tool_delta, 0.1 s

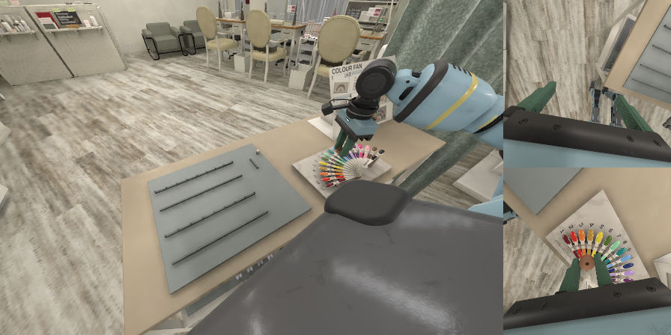R 284 349 404, 1 100 -1, -11 1 99, 26. L -403 185 -25, 0 100 0, 79 0 61, 110. Base. Head -37 47. Camera 485, 0 73 68, 100 0 0

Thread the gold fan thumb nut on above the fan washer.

R453484503500500482474 L500500500 B500500500
